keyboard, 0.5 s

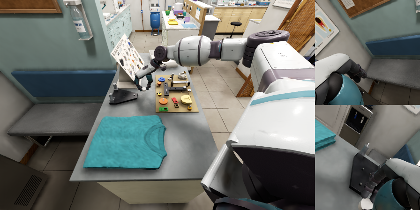R -92 502 661, -4 100 -1, -100 -4 -5, 23, tips 21 36 153, 34 79 155, 8 80 154. L -561 99 206, 0 100 0, 73 0 -68, 119, tips 22 14 152, 30 -130 154, 6 -130 154. Base. Head -47 45. Camera 567, 0 71 70, 100 0 0

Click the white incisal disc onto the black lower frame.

R> a44 f2 s21 e20 x15
